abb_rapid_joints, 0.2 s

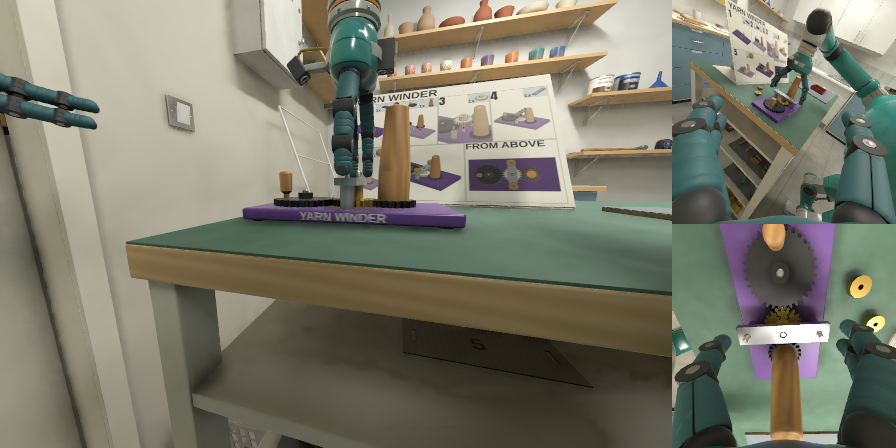R joints 135 46 -77 96 -72 94 -89, 475 -6 68, 1 -1 -100, 98 -18 1, 121, tips 0 -70 146, 12 69 147, -12 68 146. L joints 28 53 48 114 -48 82 -110, 407 315 156, 33 -94 -7, -88 -33 33, 126, tips 0 75 145, 12 -74 147, -12 -74 147. Torso joints 337. Base. Camera 182 4 44, 98 4 -18, 4 -100 0
T_ROB_R: MoveAbsJ [134.6,45.6,-77.5,95.9,-71.8,93.6,-88.8], vmax, fine, tool0;
T_ROB_R: g_MoveTo 121.0;
T_ROB_R: Set_thumb [0.0,-69.5,145.7];
T_ROB_R: Set_index [11.5,68.7,146.8];
T_ROB_R: Set_middle [-11.5,68.5,146.4];
T_ROB_L: MoveAbsJ [28.3,52.9,48.4,113.9,-48.5,82.1,-110.3], vmax, fine, tool0;
T_ROB_L: g_MoveTo 126.1;
T_ROB_L: Set_thumb [0.0,75.1,145.4];
T_ROB_L: Set_index [11.5,-74.1,146.5];
T_ROB_L: Set_middle [-11.5,-74.1,146.5];
Set_torso [337.1];
Set_base [0.0,0.0,0.0];

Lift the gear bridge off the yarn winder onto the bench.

T_ROB_R: MoveAbsJ [133.6,45.6,-77.9,96.7,-72.7,92.7,-88.4], vmax, fine, tool0;
T_ROB_R: g_MoveTo 109.3;
T_ROB_R: Set_thumb [0.0,-61.5,145.8];
T_ROB_R: Set_index [11.5,60.7,146.8];
T_ROB_R: Set_middle [-11.5,60.0,146.4];
Set_base [-0.2,0.0,0.0];
